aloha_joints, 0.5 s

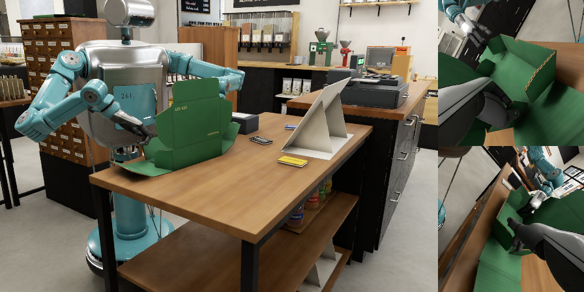R joints 46 40 -26 112 -106 86 139, 486 -186 70, 17 -3 -98, 15 99 -1, 0, tips 65 95 79, 23 70 99, 5 72 105. L joints 82 39 -79 100 79 -64 -31, 524 120 42, 18 20 -96, -10 98 19, 0, tips 17 -42 122, 16 -54 124, 7 -45 63. Torso joints 243. Base. Camera 1520 -668 425, -73 61 -30, 64 77 0
[1.437, 0.680, -1.371, 1.739, 1.378, -1.117, -0.533, 0.00, 0.017, -0.042, 0.122, 0.016, -0.054, 0.124, 0.007, -0.045, 0.063, 0.798, 0.700, -0.458, 1.946, -1.850, 1.495, 2.419, 0.00, 0.065, 0.095, 0.079, 0.023, 0.070, 0.099, 0.005, 0.072, 0.105, 0.243, 0.000, 0.000, 0.000]

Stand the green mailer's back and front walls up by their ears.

[1.433, 0.676, -1.375, 1.726, 1.376, -1.116, -0.540, 0.00, 0.019, -0.065, 0.110, 0.020, -0.035, 0.115, 0.007, -0.045, 0.062, 0.853, 0.620, -0.517, 1.819, -1.902, 1.472, 2.371, 0.00, 0.064, 0.095, 0.079, 0.023, 0.070, 0.100, 0.005, 0.072, 0.105, 0.243, 0.000, 0.000, 0.000]
